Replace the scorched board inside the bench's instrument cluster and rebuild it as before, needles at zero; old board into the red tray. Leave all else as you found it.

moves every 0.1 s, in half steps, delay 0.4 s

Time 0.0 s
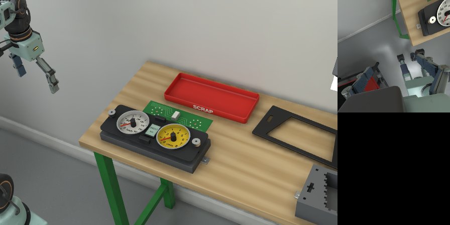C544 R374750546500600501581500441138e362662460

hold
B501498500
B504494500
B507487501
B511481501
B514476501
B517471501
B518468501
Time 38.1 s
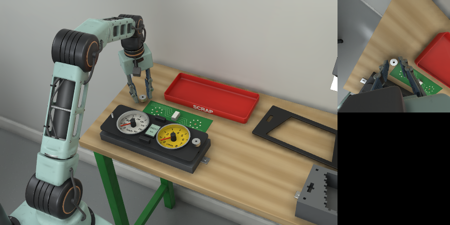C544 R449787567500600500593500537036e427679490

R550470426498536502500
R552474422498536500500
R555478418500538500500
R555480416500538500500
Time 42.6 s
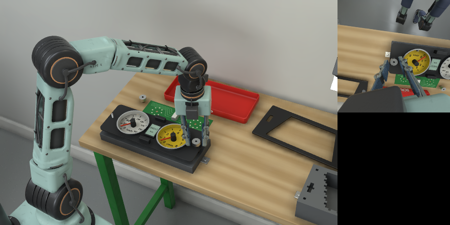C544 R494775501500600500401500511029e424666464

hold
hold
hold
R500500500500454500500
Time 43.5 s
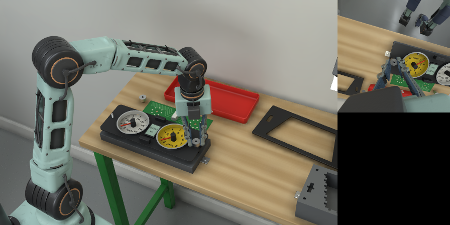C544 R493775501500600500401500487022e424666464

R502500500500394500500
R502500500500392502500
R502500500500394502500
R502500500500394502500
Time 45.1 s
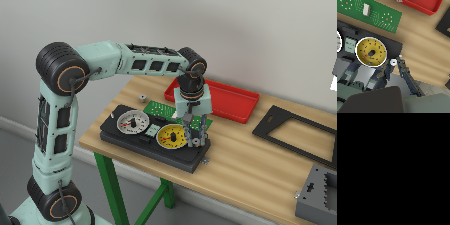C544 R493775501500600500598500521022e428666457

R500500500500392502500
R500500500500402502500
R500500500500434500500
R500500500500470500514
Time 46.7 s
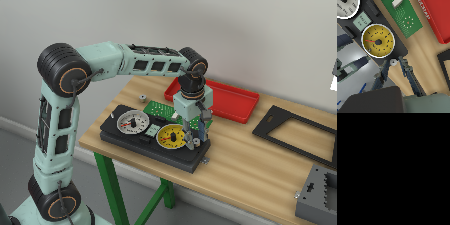C544 R494775501500600500584500554036e429666456

R502500502500610500500
R500500500500610500500
R500500500500610500500
R500500500500610500500
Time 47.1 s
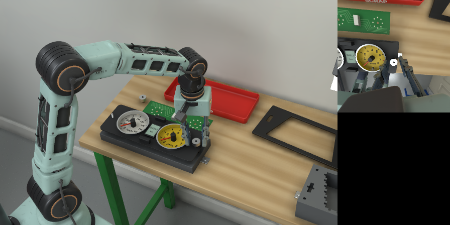C544 R493775501500600500597500474036e428666458

R500500500498608500500
R500500500498610500500
R500500500500608498500
R500500500500608498500
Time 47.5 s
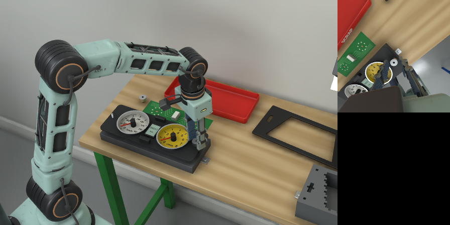C544 R494775501500600500545500411036e427666459

R498500500500610500500
R500500500500610500500
R500500500500610500500
R500500500500610500500
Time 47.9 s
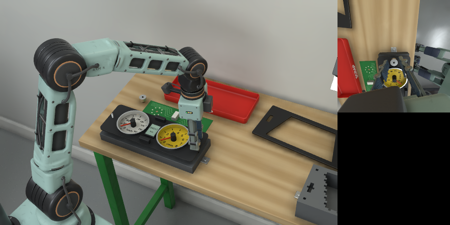C544 R494775501500600500464500407036e426666461

R500500500500612500500
R500500500500608500500
R500500500498608500500
R500500500498604500500
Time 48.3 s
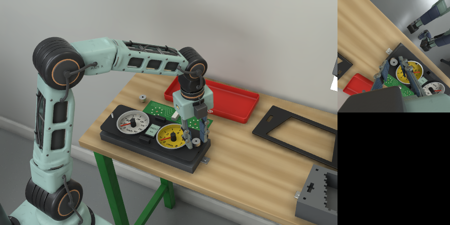C544 R494775501500600500407500464036e424666463

R500500500500566498500
R500500500500530498476
R500500500500510500500
R500500500500504500500
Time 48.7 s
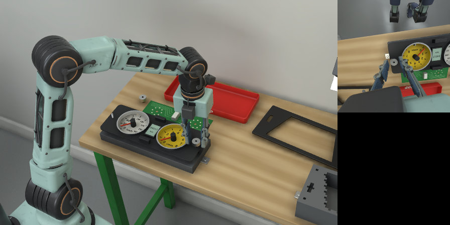C544 R494775501500600500411500545036e423666465

R500500500500502500500
hold
hold
hold
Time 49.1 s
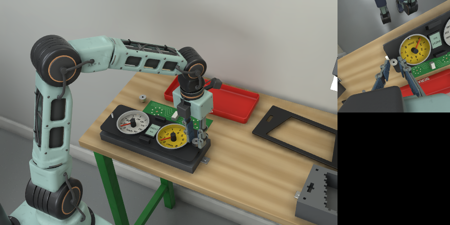C544 R494775501500600500423500564024e423666465

hold
R500500500500454500500
R500500500500408500500
R500500500500390502500
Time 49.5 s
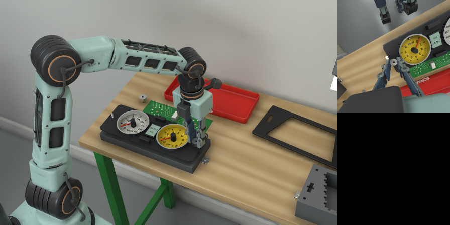C544 R494775501500600500424500565022e422666465

R500500500500392502500
R500500500500390500500
R502500500500390500500
R502500500500388502500
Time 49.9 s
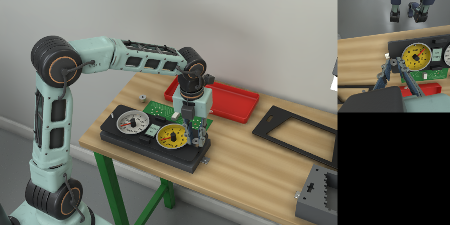C544 R493775501500600500403500526022e423666464

R502500500500390502500
R502500500500390500500
R502500500500388500500
R502500500500390500500
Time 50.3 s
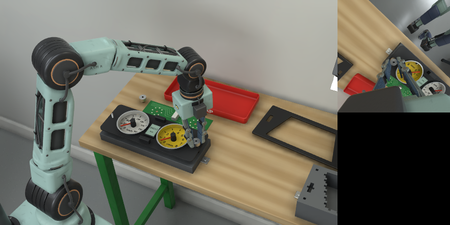C544 R493775501500600500422500437022e425666462

R502500500500392500500
R502500500500390500500
R504500501500390502500
R504500501500388502500
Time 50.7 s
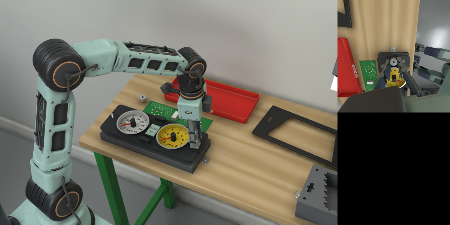C544 R493775501500600500485500401022e425666461

R502500500500390500500
R502500502502392500500
R502500502502390500500
R502500502502388500500
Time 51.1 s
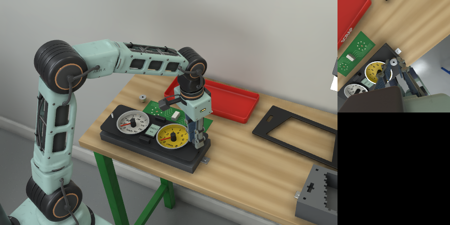C544 R493774501500600500571500430022e427666459

R502500502500388500500
R502500502500392502500
R502500502500390502500
R500500502500390502500
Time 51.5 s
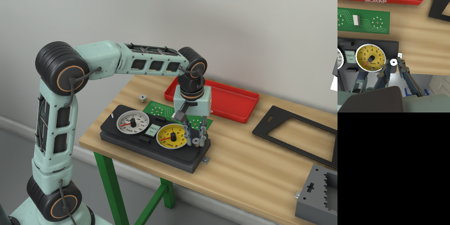C544 R493774501500600500600500506022e428666457

R500500502500392502500
R500500500500390502500
R500500500500396502500
R500500500500432502500
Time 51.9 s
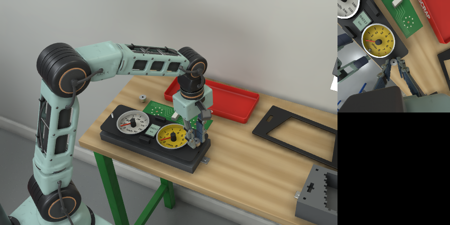C544 R494774501500600500571500571022e428666456

R500500500500470500514
R500500500500490500500
R500500500500502502500
R500500500500544502500
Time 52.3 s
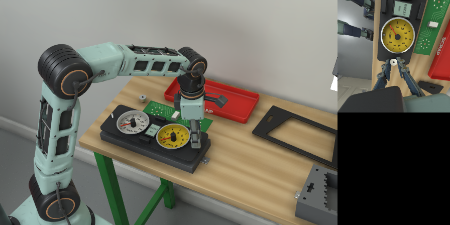C544 R494774501500600500501500600022e429666455

R500500500500588500500
R500500500500606498500
R500500500500608498500
R500500500500610500500
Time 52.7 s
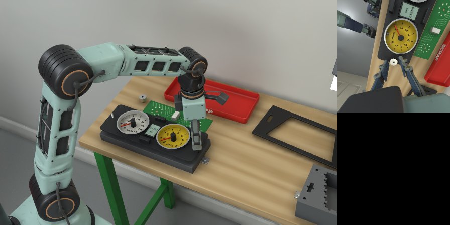C544 R494774501500600500499500600036e430666455

R500500500500610500500
R500500500500612500500
R498500500500610500500
R500500500500608500500
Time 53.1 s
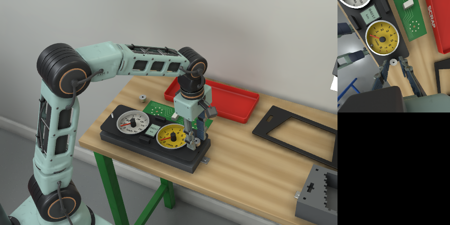C544 R494774501500600500570500571036e429666456

R500500500500610500500
R500500500500610500500
R500500500498608500500
R500500500498610500500
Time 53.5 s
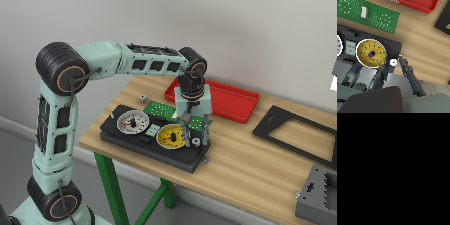C544 R493774501500600500600500495036e428666457

R500500502500610500500
R500500500500612500500
R500500500500610500500
R500500500500610498500
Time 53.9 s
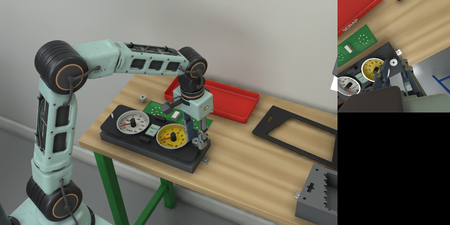C544 R494774501500600500555500417036e427666459

R500500500500610498500
R500500500500610500500
R500500500500608500500
R500500500500610500500
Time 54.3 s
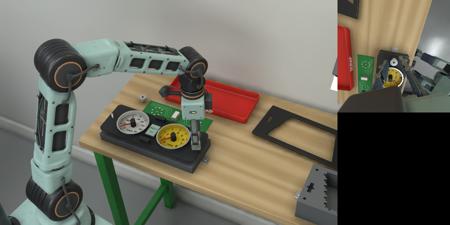C544 R494774501500600500485500401036e426666460

R500500500500610500500
R500500500500608500500
R500500500500608500500
R500500500500612500500
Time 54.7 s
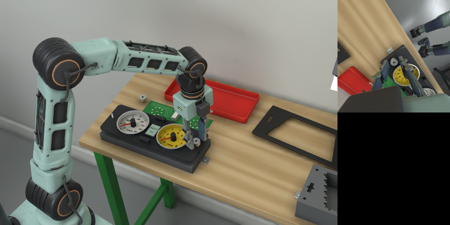C544 R494774501500600500416500445036e425666462

R500500500498602500500
R500500500498568500500
R500500502500530500476
R500500500500510500500
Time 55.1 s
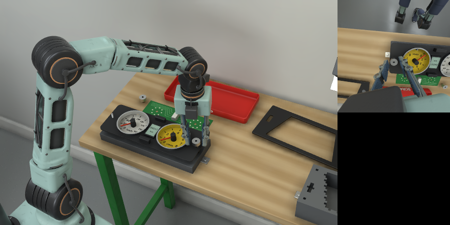C544 R494774501500600500403500526036e424666464

R500500500500504498500
R500500500500502498500
R500500500
hold
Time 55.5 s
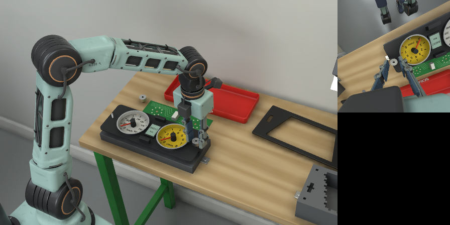C544 R494774501500600500423500564030e423666466

hold
R500500500500454500500
R500500500500408502500
R500500500500392502500
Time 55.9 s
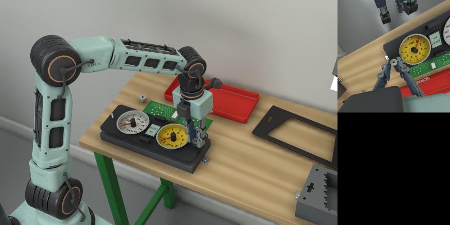C544 R494774501500600500424500565022e422666465

R500500500500390500500
R500500500500390502500
R502500500500392502500
R502500500500388502500
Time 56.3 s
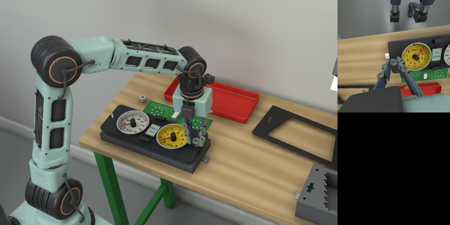C544 R493774501500600500401500515022e423666464

R502500500500390502500
R502500500500390502500
R502500500500390500500
R502500500500390500500
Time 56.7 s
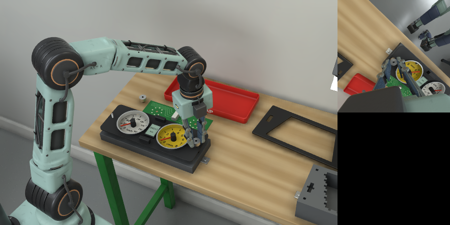C544 R493774501500600500416500445022e424666462

R502500500500390500500
R502500500500392500500
R504500501500390502500
R504500501500390502500
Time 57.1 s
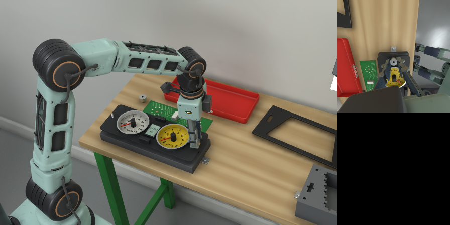C544 R493774501500600500485500401022e425666460

R502500500500390500500
R502500502502390500500
R502500502502390500500
R502500502500388500500
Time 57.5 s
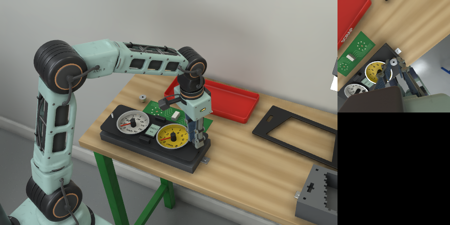C544 R493774501500600500563500422022e426666459

R502500502500390500500
R502500502502390502500
R502502502502390502500
R500502502500388502500
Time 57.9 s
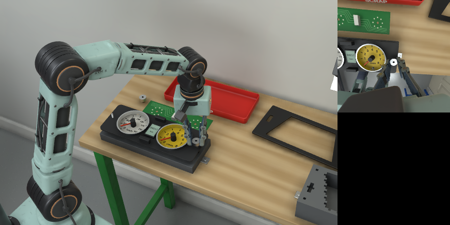C544 R493774501500600500600500495022e427666457

R500502502500392500500
R500502500500390500500
R500502500500398502500
R500502500500432502500
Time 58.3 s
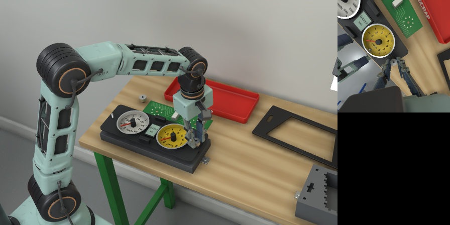C544 R494774501500600500571500571022e428666456

R500502500500468500514
R500502500500488500500
R500500500500502500500
R500500500500544500500
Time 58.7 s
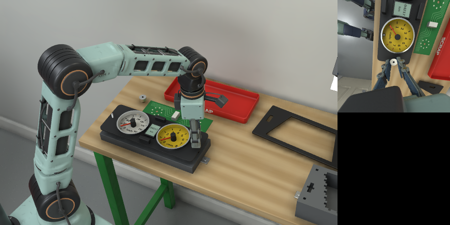C544 R494774501500600500501500600022e429666455

R500500500500588500500
R500500500500608500500
R500498500500608500500
R500500500500610500500
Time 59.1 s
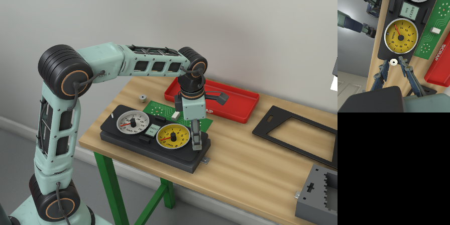C544 R494774501500600500498500600036e430666454

R500500500500610500500
R500500500498610500500
R500500500498610500500
R500500502500610500500
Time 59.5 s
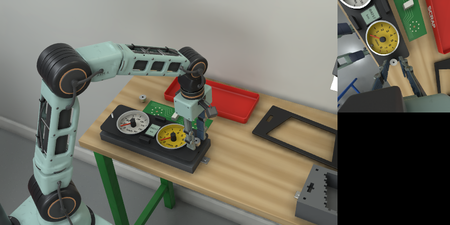C544 R494774501500600500571500571036e429666456

R500500500500610500500
R500500500500610498500
R500500500500608498500
R500500500500610500500
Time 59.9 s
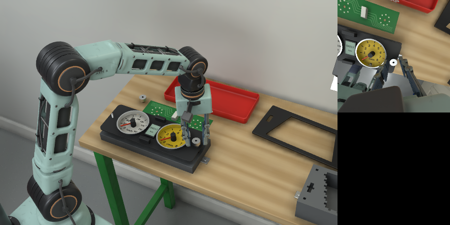C544 R494774501500600500599500485036e428666458

R500500500500610500500
R500500500500610500500
R498500500500610500500
R500500500500610500500
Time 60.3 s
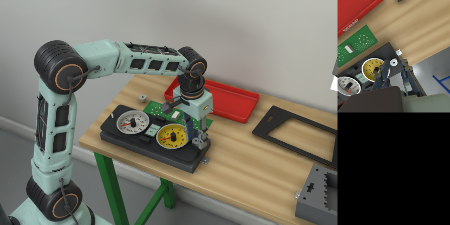C544 R494774501500600500563500423036e427666459

R500500500500610500500
R500500500500610500500
R500500500500608500500
R500500500500608500500
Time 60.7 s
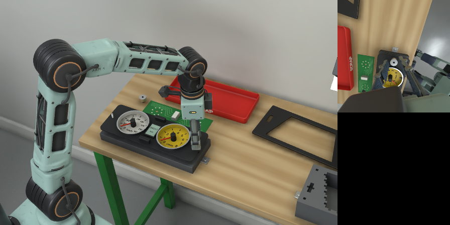C544 R494774501500600500485500401036e426666460

R500500500498610500500
R500500500498610500500
R500500502500610498500
R500500500500608498500
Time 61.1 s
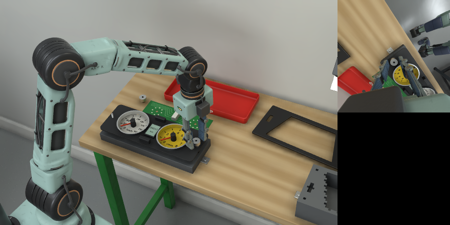C544 R494774501500600500411500454036e424666462

R500500500500602500500
R500500500500568500500
R500500500500530500476
R500500500500512500500
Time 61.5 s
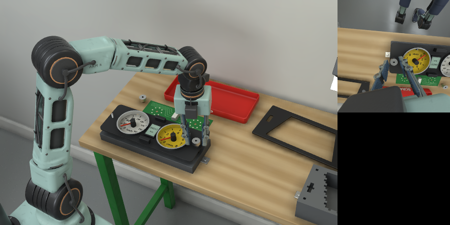C544 R494774501500600500403500525036e423666464

hold
R500500500500502500500
hold
hold
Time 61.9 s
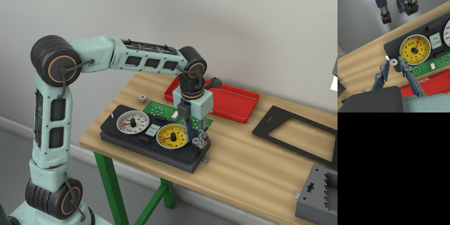C544 R494774501500600500423500564029e423666465

R500500500500452500500
R500500500500406500500
R500500500500392500500
R500500500500392500500
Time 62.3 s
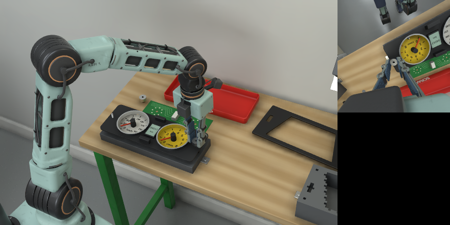C544 R494774501500600500424500565022e423666465

R500500500500390500500
R502500500500388500500
R502500500500392502500
R502500500500390500500
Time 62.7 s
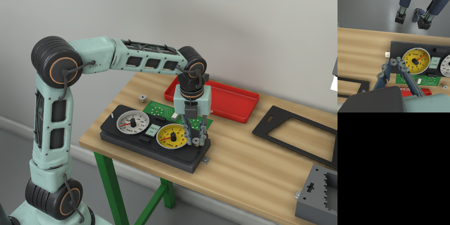C544 R493774501500600500400500505022e423666464

R502500500500388500500
R502500500500390502500
R502500500500392502500
R502500500500390500500
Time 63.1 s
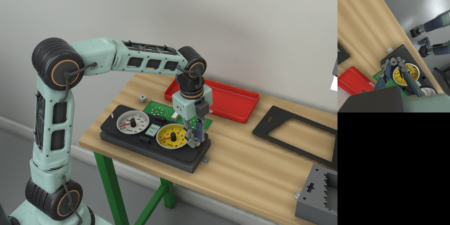C544 R493774501500600500429500429022e424666462

R502500500500390500500
R502500500500390500500
R502500500500390500500
R502500500500390500500
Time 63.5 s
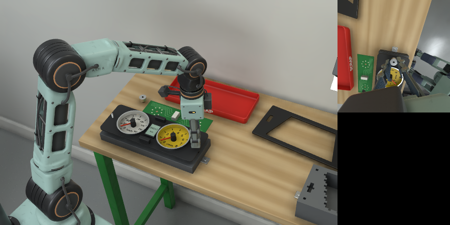C544 R493774501500600500506500400022e426666460

R502500502500390500500
R502500502500392502500
R502500502500388502500
R502500502500390502500
